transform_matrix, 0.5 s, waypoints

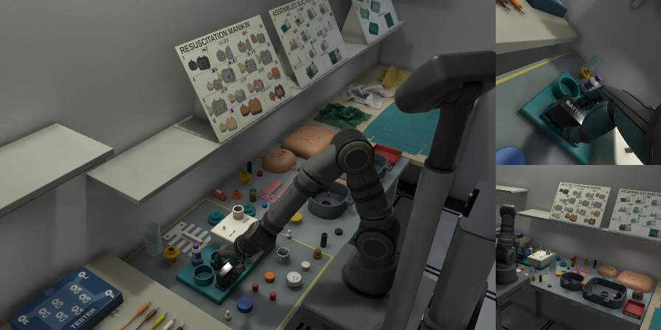R 406 199 66, 1 0 -100, 100 -3 1, 34, tips 13 16 105, 21 63 106, 6 63 105. Base. Camera -160 892 1018, 48 -68 -55, -82 -58 0
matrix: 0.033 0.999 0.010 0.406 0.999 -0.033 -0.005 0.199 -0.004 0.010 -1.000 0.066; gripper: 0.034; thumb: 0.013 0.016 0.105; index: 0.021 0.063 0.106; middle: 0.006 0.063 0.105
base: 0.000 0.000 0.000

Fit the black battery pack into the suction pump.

matrix: 0.039 0.999 0.008 0.405 0.999 -0.039 -0.001 0.198 0.000 0.008 -1.000 0.076; gripper: 0.009; thumb: 0.013 0.027 0.104; index: 0.019 0.053 0.105; middle: 0.006 0.055 0.105
base: 0.000 0.000 -0.001
